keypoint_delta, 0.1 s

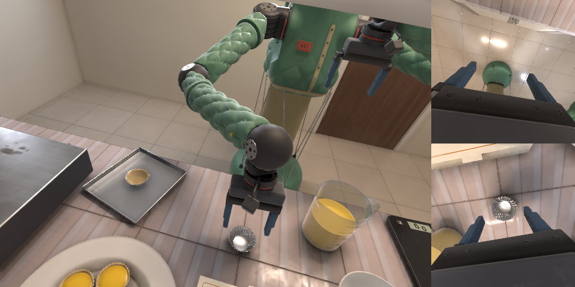R 125 467 302, -2 99 -17, -99 0 15, 85. L 410 236 617, 0 100 0, -97 0 23, 110. Camera 540, 7 62 79, 99 -11 0

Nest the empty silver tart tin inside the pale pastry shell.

R499511500 L500500500
